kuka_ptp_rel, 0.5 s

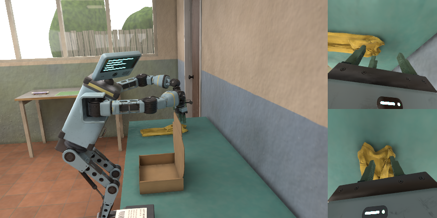R joints 118 -1 -85 48 82 -83 28, 660 6 84, 14 8 -99, 34 -94 -3, 43. L joints 133 29 -107 66 -59 68 -59, 664 163 150, 11 -39 -92, 99 4 11, 89. Torso joints 364. Base. Camera 351 -1787 693, 9 96 -27, 99 -10 -3

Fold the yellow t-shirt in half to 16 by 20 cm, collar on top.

R: PTP_REL {A1 -0.37, A2 3.68, A3 2.86, A4 2.59, A5 2.15, A6 -0.10, A7 -18.61}
R: GRIP(46.4)
L: PTP_REL {A1 -0.81, A2 -2.31, A3 -1.03, A4 -0.15, A5 -1.52, A6 -1.19, A7 2.43}
L: GRIP(83.4)
